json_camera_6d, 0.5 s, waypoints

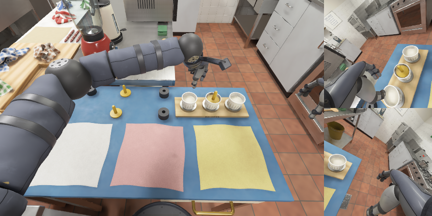R 500 -15 524, 0 62 79, 26 -76 60, 86, tips 15 -4 125, 24 97 126, 6 97 125, -10 40 66, -21 39 60. L 142 -107 618, 1 61 79, -52 68 -52, 38, tips 15 -20 124, 24 -73 125, 7 -73 125, -10 -40 66, -21 -39 60. Base. Head 0 52. Camera 1436, 0 -62 -79
{"right": {"position": [0.500, -0.015, 0.524], "rotation": [-0.965, -0.206, 0.163, 0.263, -0.758, 0.597], "gripper": 0.086, "thumb": [0.015, -0.004, 0.125], "index": [0.024, 0.097, 0.126], "middle": [0.006, 0.097, 0.125], "ring": [-0.010, 0.040, 0.066], "little": [-0.021, 0.039, 0.060]}, "left": {"position": [0.142, -0.107, 0.618], "rotation": [0.852, 0.411, -0.324, -0.524, 0.676, -0.519], "gripper": 0.038, "thumb": [0.015, -0.020, 0.124], "index": [0.024, -0.073, 0.125], "middle": [0.007, -0.073, 0.125], "ring": [-0.010, -0.040, 0.066], "little": [-0.021, -0.039, 0.060]}, "base": [0.000, 0.000, 0.000], "head": [-0.001, 0.907]}

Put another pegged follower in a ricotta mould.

{"right": {"position": [0.500, -0.015, 0.524], "rotation": [-0.965, -0.206, 0.164, 0.263, -0.758, 0.597], "gripper": 0.086, "thumb": [0.015, -0.004, 0.125], "index": [0.024, 0.097, 0.125], "middle": [0.006, 0.097, 0.125], "ring": [-0.010, 0.040, 0.065], "little": [-0.021, 0.039, 0.060]}, "left": {"position": [0.045, -0.120, 0.636], "rotation": [0.904, 0.336, -0.264, -0.427, 0.713, -0.556], "gripper": 0.038, "thumb": [0.015, -0.020, 0.124], "index": [0.024, -0.073, 0.125], "middle": [0.007, -0.073, 0.125], "ring": [-0.010, -0.040, 0.066], "little": [-0.021, -0.039, 0.059]}, "base": [0.000, 0.000, 0.000], "head": [-0.001, 0.904]}
